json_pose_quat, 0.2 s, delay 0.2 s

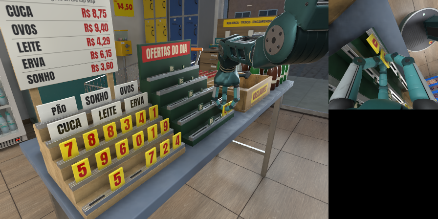R 390 -320 63, -1 2 -100, -44 90 2, 0, tips 0 -6 148, 11 6 150, -6 3 148. Camera 113 376 354, 60 -71 -38, -77 -63 -3
{"arm": {"position": [0.390, -0.320, 0.063], "rotation": [0.003, 0.224, -0.975, -0.009], "gripper": 0.000, "thumb": [0.000, -0.006, 0.148], "index": [0.011, 0.006, 0.150], "middle": [-0.006, 0.003, 0.148]}}

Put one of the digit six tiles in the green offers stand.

{"arm": {"position": [0.390, -0.320, 0.062], "gripper": 0.021, "thumb": [0.000, -0.020, 0.153], "index": [0.017, 0.010, 0.153], "middle": [-0.017, 0.010, 0.153]}}
